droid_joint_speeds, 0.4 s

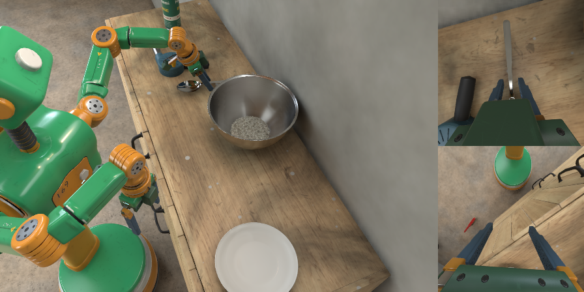R joints 120 5 -90 79 -61 98 -104, 329 12 79, 0 0 -100, 0 100 0, 80. L joints 54 120 -59 92 98 -65 16, 245 551 16, 29 29 -91, 62 -78 -6, 32. Torso joints 605. Camera 650 -280 878, -24 55 -80, 92 40 0

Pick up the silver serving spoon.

[0.00, 0.00, 0.00, 0.01, 0.00, 0.00, 0.00, 0.00, -0.03, -0.02, 0.08, -0.04, 0.01, -0.08, -0.01, 0.82, 0.000]
